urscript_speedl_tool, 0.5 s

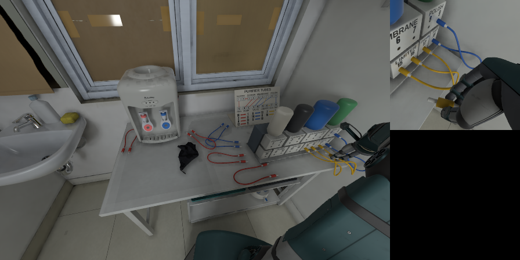R 651 492 367, -23 96 18, 95 19 23, 7, tips 15 34 124, 20 58 125, 4 55 125. Base. Camera 1397, 0 66 75, 100 0 0

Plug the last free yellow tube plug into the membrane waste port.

speedl(in_tool([0.100, 0.161, 0.015, -0.55, 0.55, 0.03]), a=5)
rq_move(255)
set_thumb([0.000, 0.000, 0.000])
set_index([0.000, 0.000, 0.000])
set_middle([0.000, 0.000, 0.000])
set_base([0.000, 0.000, 0.000])
